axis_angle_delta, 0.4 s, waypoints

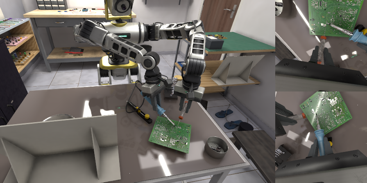R 542 114 801, 20 17 -97, 64 -77 0, 19. L 564 235 791, -1 2 -100, -64 -76 0, 17. Base. Camera 1039 -83 1242, -81 17 -57, 19 98 3

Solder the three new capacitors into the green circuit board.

right position: 0.0 0.0 -0.1; rotation: -0.65 0.76 -0.02 0.6; gripper: 0.0
left position: 0.7 -0.5 -1.1; rotation: -0.54 -0.84 0.03 0.3; gripper: 0.0
base: 0.0 0.0 0.0
